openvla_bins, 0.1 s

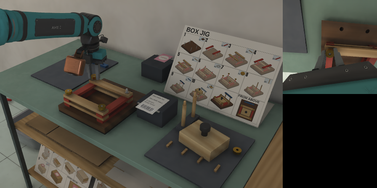R -198 -76 1296, 1 84 54, 95 16 -28, 25. Base. Camera 730, -1 -84 -54

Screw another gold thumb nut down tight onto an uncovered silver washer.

128 128 128 128 128 128 1 128 128 128
